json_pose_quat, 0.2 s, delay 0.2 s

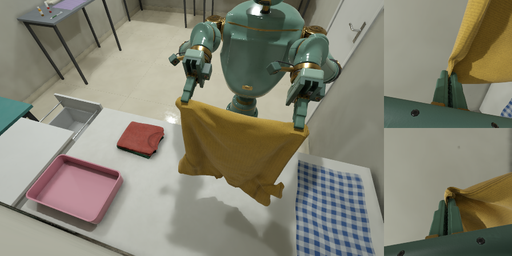R 749 -144 598, 94 2 -33, -33 0 -94, 3. L 752 140 595, 94 2 -35, -35 0 -94, 3. Base. Camera 1112 9 964, -58 -23 -78, -32 95 -3
{"right": {"position": [0.749, -0.144, 0.598], "rotation": [0.414, -0.582, 0.573, -0.402], "gripper": 0.003}, "left": {"position": [0.752, 0.140, 0.595], "rotation": [0.408, -0.584, 0.576, -0.400], "gripper": 0.003}, "base": [0.000, 0.000, 0.000]}

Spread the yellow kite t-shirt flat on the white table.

{"right": {"position": [0.735, -0.145, 0.554], "gripper": 0.001}, "left": {"position": [0.739, 0.140, 0.551], "rotation": [0.410, -0.583, 0.576, -0.401]}}
